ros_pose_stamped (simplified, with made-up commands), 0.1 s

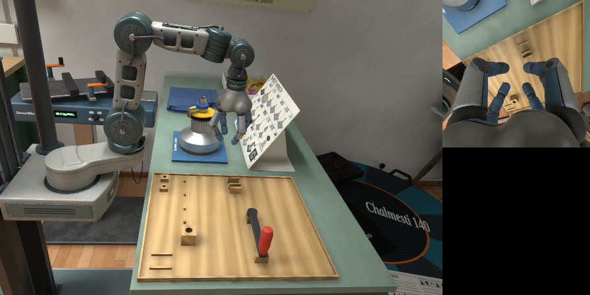R 532 73 1060, 0 1 -100, 37 -93 0, 45, tips 0 -32 157, 32 0 158, 0 32 158, -32 0 157. Base. Camera 374 -851 1550, 13 86 -50, 99 -9 10
pose: {position: {x: 0.5319, y: 0.0733, z: 1.0601}, orientation: {x: -0.982, y: -0.188, z: -0.001, w: 0.003}}
gripper: {position: 0.0453}
thumb: {thumb_x: 0.0000, thumb_y: -0.0320, thumb_z: 0.1571}
index: {index_x: 0.0322, index_y: 0.0000, index_z: 0.1575}
middle: {middle_x: 0.0000, middle_y: 0.0323, middle_z: 0.1576}
ring: {ring_x: -0.0321, ring_y: 0.0000, ring_z: 0.1574}
base: {forward: 0.0000, left: 0.0000, turn_left: 0.000}

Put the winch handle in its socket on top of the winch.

pose: {position: {x: 0.5537, y: 0.0215, z: 1.0450}, orientation: {x: -0.974, y: -0.226, z: -0.001, w: 0.003}}
gripper: {position: 0.0454}
thumb: {thumb_x: 0.0000, thumb_y: -0.0323, thumb_z: 0.1571}
index: {index_x: 0.0326, index_y: 0.0000, index_z: 0.1576}
middle: {middle_x: 0.0000, middle_y: 0.0322, middle_z: 0.1577}
ring: {ring_x: -0.0325, ring_y: 0.0000, ring_z: 0.1575}
base: {forward: 0.0002, left: 0.0000, turn_left: 0.000}
